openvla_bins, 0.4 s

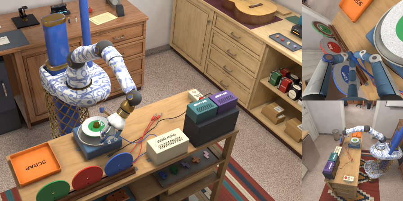R -227 188 1649, -59 79 16, 46 17 87, 7, tips 0 -11 144, 10 6 145, -10 6 145. Base. Camera 1385, 5 -76 -64

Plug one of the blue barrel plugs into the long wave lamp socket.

177 64 137 124 95 99 25 128 127 128 128 128 129 128 128 128 128 128 128
